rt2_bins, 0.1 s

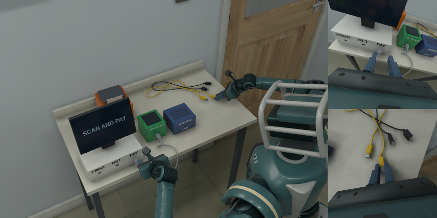R 529 -385 17, 68 16 -72, 22 -97 0, 13. L 493 227 124, 79 -31 -53, -36 -93 1, 32. Base. Camera -106 821 1182, 47 -56 -68, -78 -63 -2

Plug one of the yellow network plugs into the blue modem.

0 128 128 131 128 128 128 255 128 128 128 128 128 128 181 128 128 128
